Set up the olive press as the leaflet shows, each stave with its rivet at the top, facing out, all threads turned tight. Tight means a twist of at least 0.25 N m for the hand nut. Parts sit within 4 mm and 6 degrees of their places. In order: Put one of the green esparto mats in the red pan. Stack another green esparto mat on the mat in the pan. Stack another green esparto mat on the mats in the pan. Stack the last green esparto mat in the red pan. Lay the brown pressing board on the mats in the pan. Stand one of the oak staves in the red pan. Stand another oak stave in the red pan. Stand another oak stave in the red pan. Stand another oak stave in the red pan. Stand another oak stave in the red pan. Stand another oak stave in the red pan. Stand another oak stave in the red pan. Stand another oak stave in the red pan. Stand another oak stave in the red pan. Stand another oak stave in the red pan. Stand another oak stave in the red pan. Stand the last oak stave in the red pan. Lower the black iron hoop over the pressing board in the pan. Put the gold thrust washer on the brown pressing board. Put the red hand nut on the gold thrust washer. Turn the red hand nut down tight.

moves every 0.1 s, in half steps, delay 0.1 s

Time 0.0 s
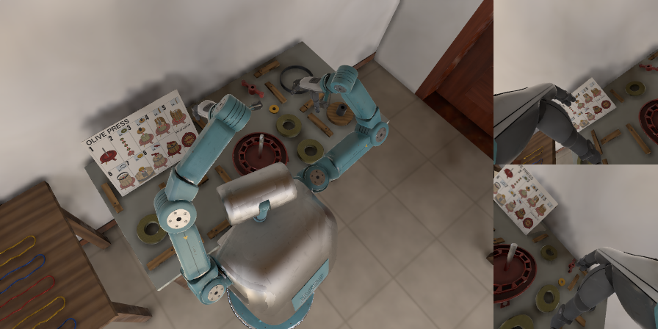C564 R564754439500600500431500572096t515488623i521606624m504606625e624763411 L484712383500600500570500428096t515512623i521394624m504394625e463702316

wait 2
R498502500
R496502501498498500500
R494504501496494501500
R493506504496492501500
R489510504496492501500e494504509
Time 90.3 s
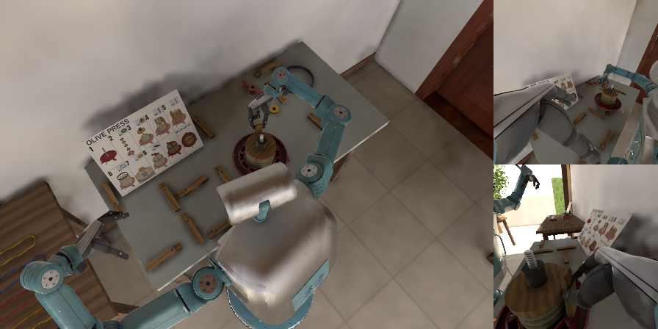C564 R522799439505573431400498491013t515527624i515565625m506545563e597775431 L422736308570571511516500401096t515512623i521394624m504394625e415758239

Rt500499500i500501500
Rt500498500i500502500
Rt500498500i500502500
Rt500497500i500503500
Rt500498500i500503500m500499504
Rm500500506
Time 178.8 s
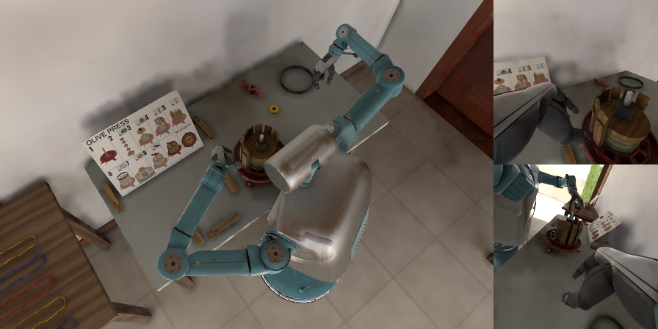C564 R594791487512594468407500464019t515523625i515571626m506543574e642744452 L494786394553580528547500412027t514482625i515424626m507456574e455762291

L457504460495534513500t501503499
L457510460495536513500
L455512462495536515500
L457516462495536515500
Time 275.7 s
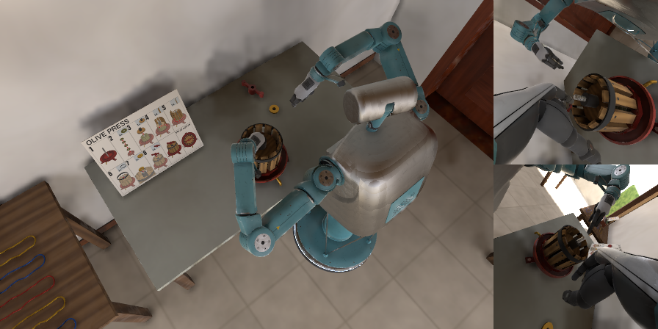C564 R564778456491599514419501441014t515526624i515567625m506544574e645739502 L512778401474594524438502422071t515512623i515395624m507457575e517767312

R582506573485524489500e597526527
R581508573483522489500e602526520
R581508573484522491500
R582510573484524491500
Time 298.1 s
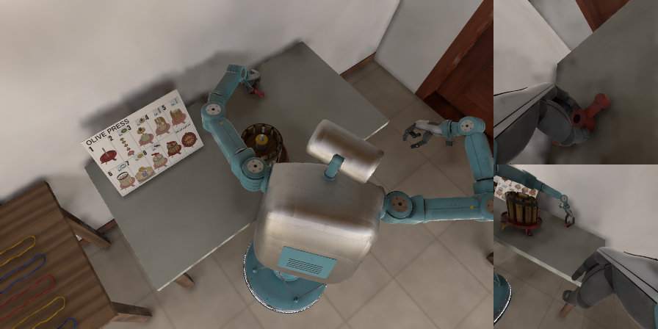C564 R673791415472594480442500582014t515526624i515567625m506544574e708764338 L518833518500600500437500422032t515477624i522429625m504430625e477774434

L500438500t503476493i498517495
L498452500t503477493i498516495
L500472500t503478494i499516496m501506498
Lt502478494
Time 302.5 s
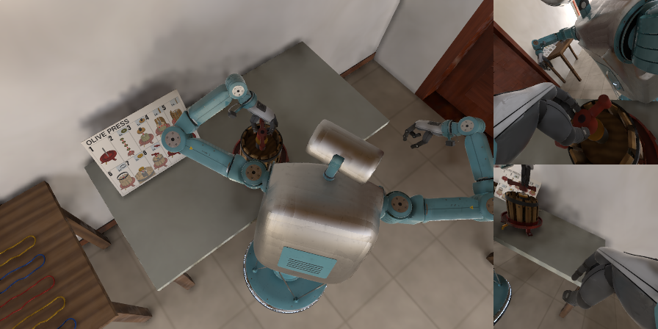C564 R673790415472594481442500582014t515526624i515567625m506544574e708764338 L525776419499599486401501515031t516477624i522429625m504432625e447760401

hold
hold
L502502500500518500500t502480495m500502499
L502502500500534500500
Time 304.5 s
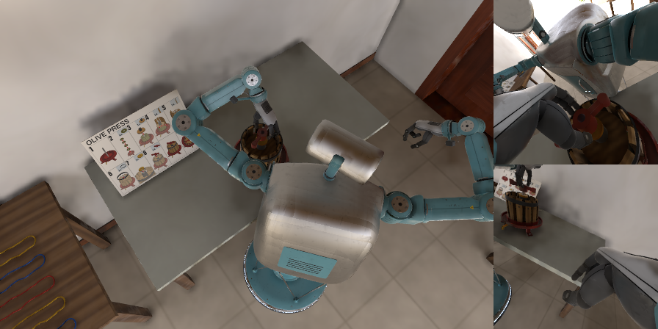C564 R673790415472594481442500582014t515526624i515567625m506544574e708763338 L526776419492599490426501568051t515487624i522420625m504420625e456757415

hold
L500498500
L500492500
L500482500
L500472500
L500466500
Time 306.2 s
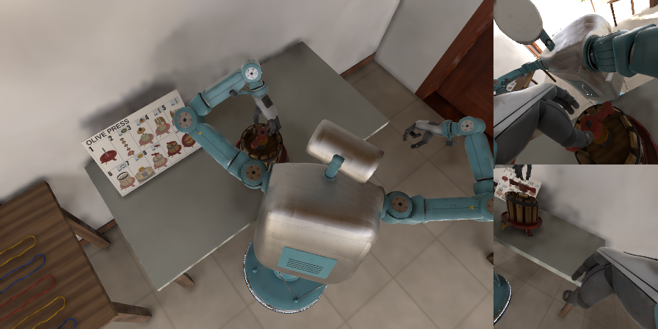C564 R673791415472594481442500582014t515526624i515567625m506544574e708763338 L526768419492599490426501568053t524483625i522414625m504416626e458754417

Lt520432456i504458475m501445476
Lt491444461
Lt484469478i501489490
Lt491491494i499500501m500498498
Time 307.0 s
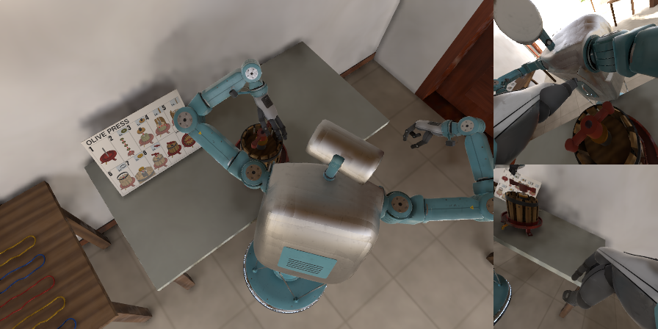C564 R673790415472594481442500582014t515526624i515567625m506544574e708763338 L526768419492599490426501568013t557407583i520381617m503376621e458754417

Lt471537496i501542497m502536457
Lt482523494
Lt490510495m500502493
Lt493505496i499497501m500501495
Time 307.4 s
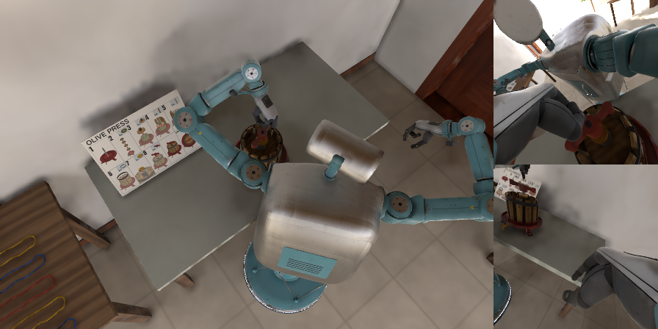C564 R673791415472594481442500582014t515526624i515567625m506544574e708763338 L526768419492599490426501568000t530450586i518458622m506456578e458754417

L500500492501500496500t494505496
L500504480500500490500t494505496i498495502
L501510465501500484500t494506495i498493502
L500518453501500477500t495506496
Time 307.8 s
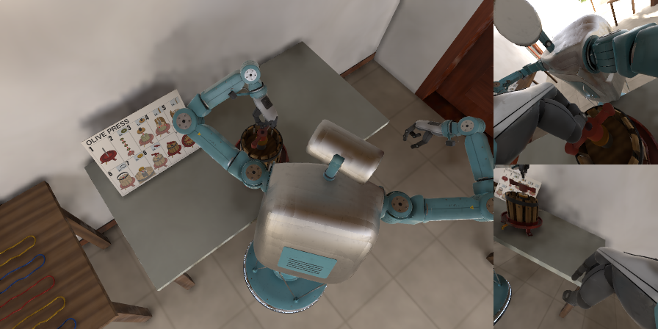C564 R673791415472594481442500582014t515526624i515567625m506544574e708763338 L526768417495599490426503568000t530452586i519460622m506457574e457755415

L501528455501498477500t496503496i498496501
L500538469499498484500t499501497i498496501
L499538486498500492500i498494502
L501532496t500500498i498496501
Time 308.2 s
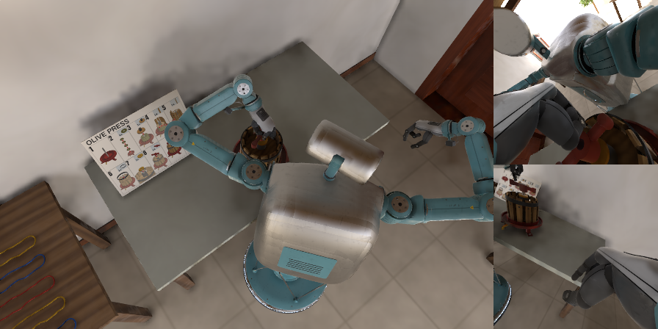C564 R673790415472594481442499582014t515526624i515567625m506544574e708763338 L527775408510599491427513567000t525458581i518455624m506457574e449760404

L496520499t498499499
L488508500i499499500
L480502502t497499499i499500500
L478500503t498499499i500501500
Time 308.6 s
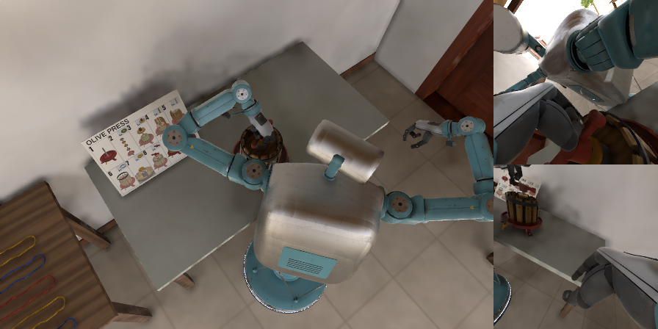C564 R673790415472594481442500582014t515526624i515567625m506544574e708763338 L525778408510599491427514567000t523458581i517451625m506457574e447762401

L470500512
L456500532t499499500
L456502552
L473504569i501504499
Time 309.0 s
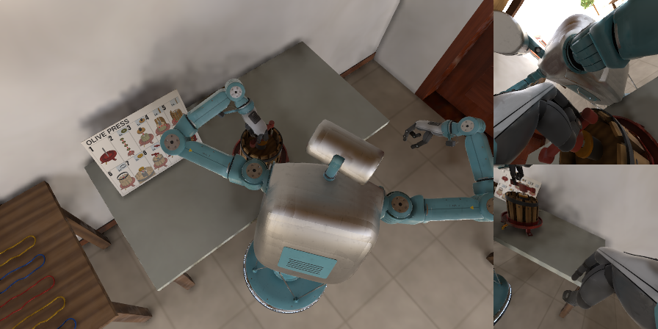C564 R673790415472594481442499582014t515526624i515567625m506544574e708763338 L518778412511599490427514567000t521457581i517450625m506457574e446763398

L502502571
L530502565
L552502546i500502499e532486557
L570502522
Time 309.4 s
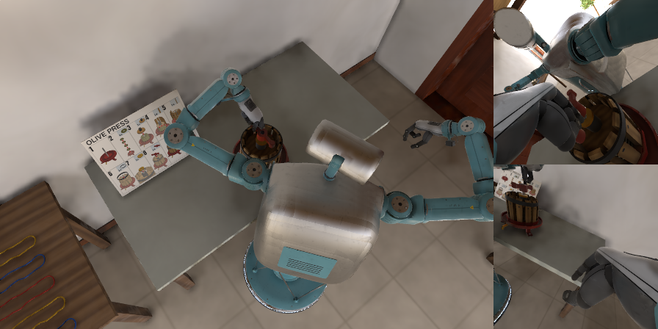C564 R673790415472594481442500582014t515526624i515567625m506544574e708763338 L520779426510599490427515567000t521456581i518453624m506457574e452761409

L572500493
L564502464
L541502442i499497501
L516502429
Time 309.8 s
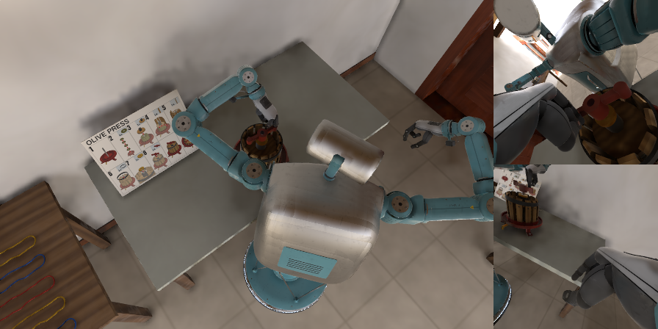C564 R673791415472594480442500582014t515526624i515567625m506544574e708763338 L532779425510599490427514567000t521456581i518456623m506457574e456760415

L487502429
L461502439i499497501
L441502461i499497501
L428502488i499497501
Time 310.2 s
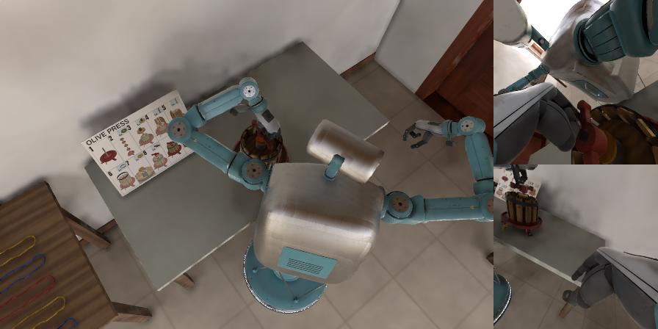C564 R673791415472594480442500582014t515526624i515567625m506544574e708763338 L531780411510599491427514567000t521456581i517453624m506457574e451761407

L430502517i499497501
L441502543
L466502562
L493502573i500504499
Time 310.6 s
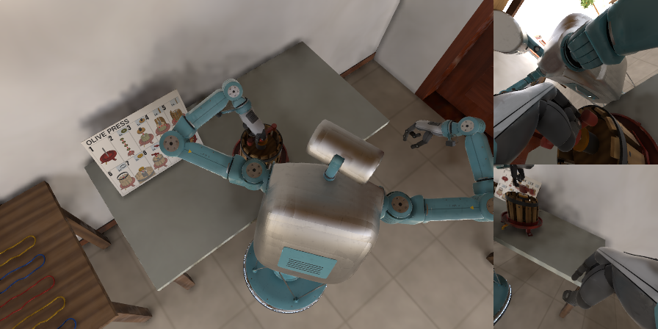C564 R673790415472594481442499582014t515526624i515567625m506544574e708763337 L517780413511599491427514567000t521456581i516446626m506457574e446763397

L522502569
L548502555i501505498e533488563
L566500531i501506498e531484553
L572500503i501506498
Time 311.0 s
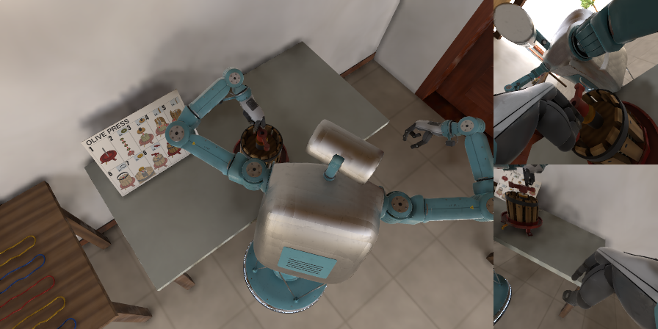C564 R673791415472594480442500582014t515526624i515567625m506544574e708763338 L520780426510599490427515567000t521456581i517451625m506457574e451762408

L566502474i500501499
L550502447i500500499
L525502432i500501499
L497500427i499497501
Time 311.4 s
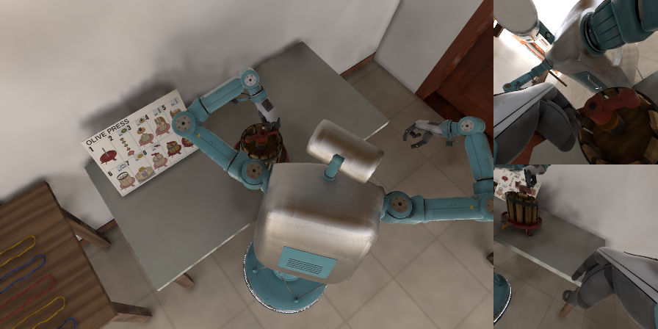C564 R673791415472594480442500582014t515526624i515567625m506544574e708764338 L534781421510599491427513567000t521457581i518457623m506457574e455760413

L469500437i499496501
L445502452i499495501
L432502479
L428502507i499496501
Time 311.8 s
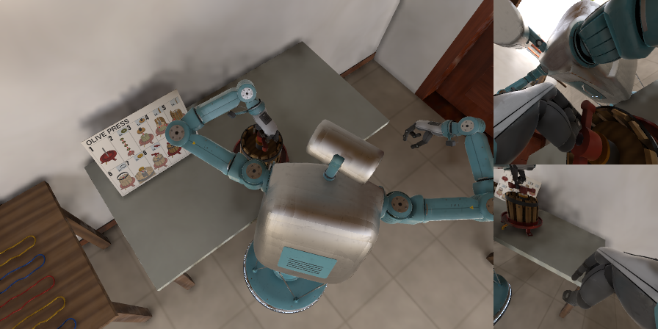C564 R673790415472594481442499582014t515526624i515567625m506544574e708764338 L527781409510599491427514567000t521457581i518455623m506457574e447762401

L438502535i500498500
L457502558
L484502571
L513502573
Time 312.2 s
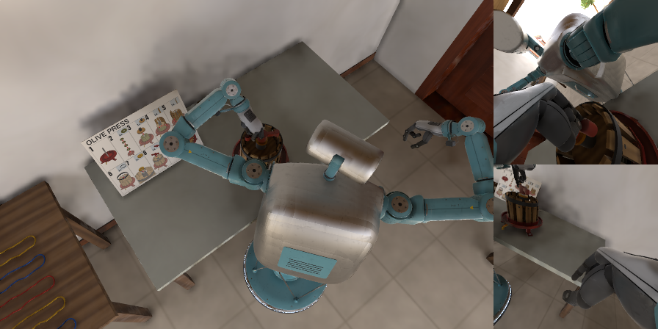C564 R673790415472594481442499582014t515526624i515567625m506544574e708764338 L516781415511599490427515567000t521457581i518454624m506457574e446763397

L541502559i499497501
L561502538e532486557
L572502512
L570500481i499496501
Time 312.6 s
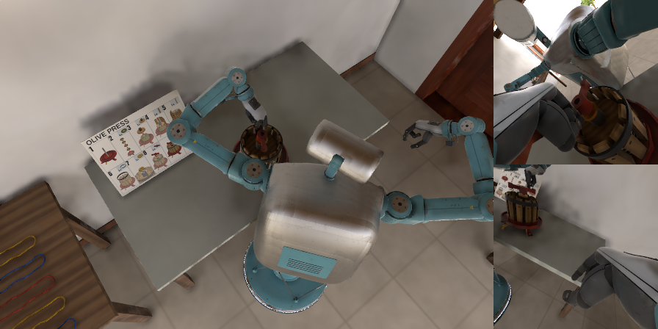C564 R673791415472594480442500582014t515526624i515567625m506544574e708764338 L523782428510599490427514567000t521457581i518455624m506457574e452762409

L556500456
L534500436
L506502429i499495501
L478502431
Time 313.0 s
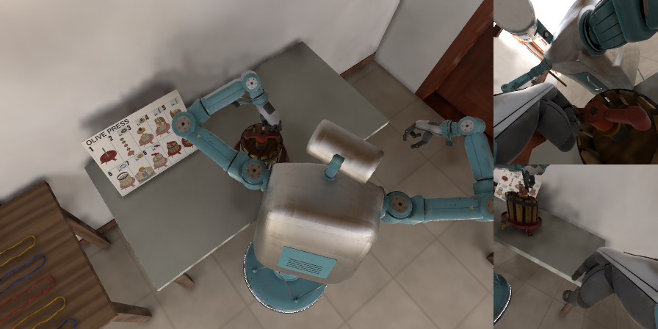C564 R673791415472594480442500582014t515526624i515567625m506544574e708764338 L534782420510599491427513567000t521457581i518455624m506457574e455760414

L452502447i499495502
L434502469i499494502
L428502499
L432502528
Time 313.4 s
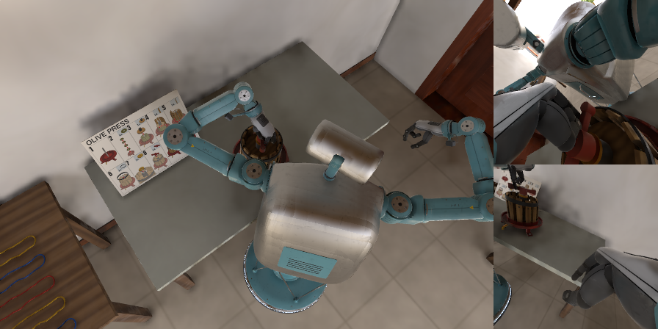C564 R673790415472594481442499582014t515526624i515567625m506544574e708764338 L524782409510599491427514567000t521456581i516448626m506457574e446763398

L452502534
L478502521i500501500
L495500505i500504499
hold
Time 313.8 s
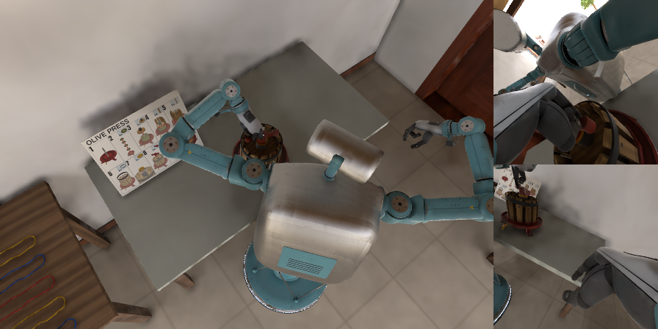C564 R673791415472594481442500582014t515526624i515567625m506544574e708764338 L516782414511599490427514567000t521456581i516448626m506457574e445764396

Li501504499
L499500506i501504499
L496500531
L496500560i500504499
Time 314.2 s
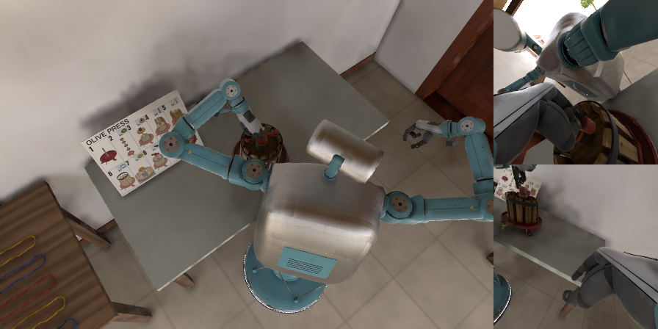C564 R673790415472594481442500582014t515526624i515567625m506544574e708764338 L516782415510599491427514567000t521456581i517450625m506457574e446763397

L517502570
L541502561i500503499
L561500536e532488557
L570500512e533486548
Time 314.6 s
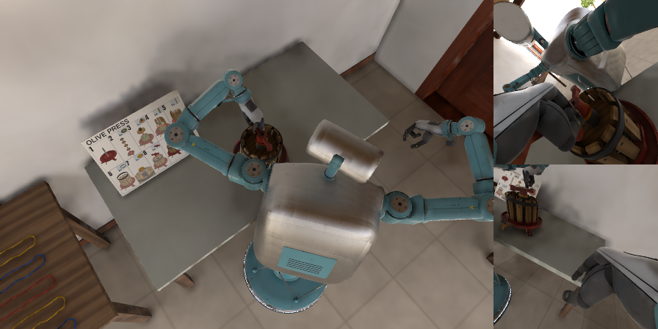C564 R673790415472594480442500582014t515526624i515567625m506544574e708764338 L519783426510599490427514567000t521456581i518455624m506457574e450763407

L570502483i500499500e523486532
L561502459e514490518
L538502439e497498496
L514502428
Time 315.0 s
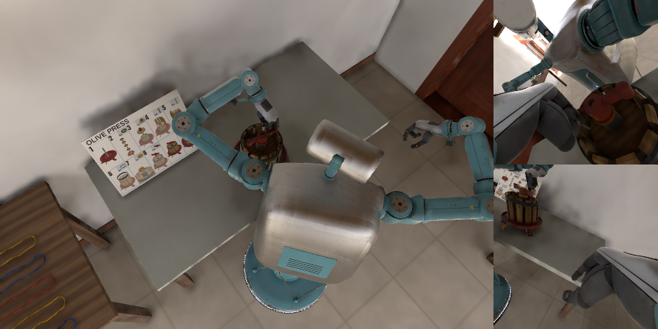C564 R673790415472594481442500582014t515526624i515567625m506544574e708764338 L533783425510599490427514567000t521457581i518456623m506457574e455760414

L483502430
L459500439i499497501
L439500462i499496501
L429500484i499496501
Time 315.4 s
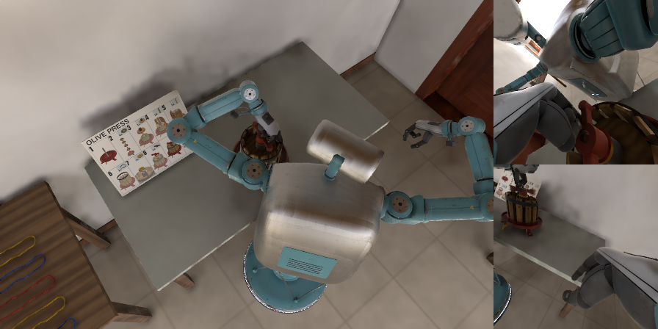C564 R673791415472594481442500582014t515526624i515567625m506544574e708763338 L530783409510599491427513567000t521457581i518455623m506457574e448762402

L436502505i499495502
L450500516
L467500519i499497501
L479502519
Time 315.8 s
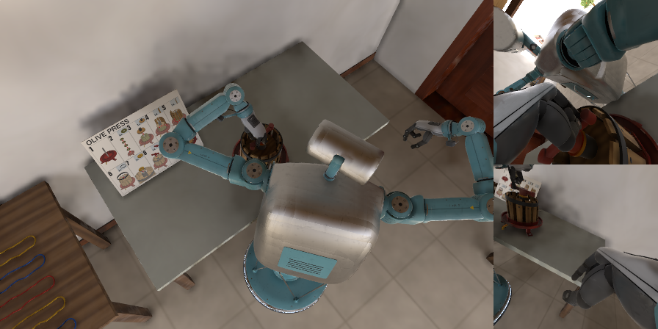C564 R674791415472594481442499582014t515526624i515567625m506544574e708763337 L518783410511599490427515567000t521456581i516444627m506457574e445763394

L483502518i500504499
L488502519i501509498
L491502514i502512497
Li502514497
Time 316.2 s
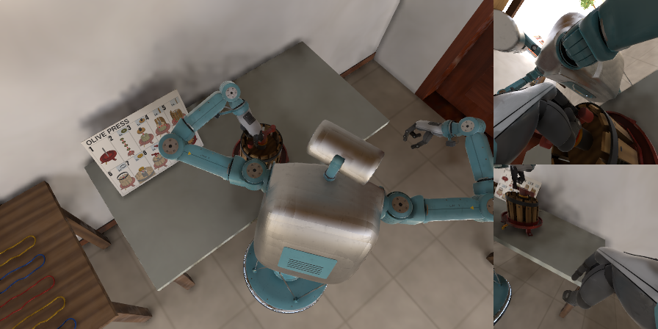C564 R673790415472594481442499582014t515526624i515567625m506544574e708763338 L516783412510599490427514567000t521456581i515437628m506457574e445763395

Li503518496
L498502509i503520495
Li503522494
L494502511i503523493
